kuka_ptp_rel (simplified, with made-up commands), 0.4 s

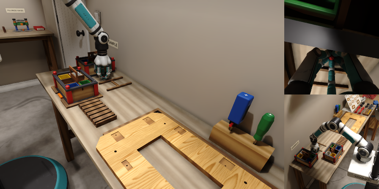R joints 12 57 85 0 38 39, 646 -127 15, 0 0 -100, 61 -79 0, 13, tips 0 -14 146, 14 -5 145, 9 12 145, -8 12 145, -13 -4 145. Torso joints 798. Base. Camera 19 -942 484, 68 53 -51, 64 -77 7

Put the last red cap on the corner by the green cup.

PTP_REL {A1 0.01, A2 -2.60, A3 1.15, A4 -0.01, A5 1.44, A6 0.00}
GRIP(0.0)
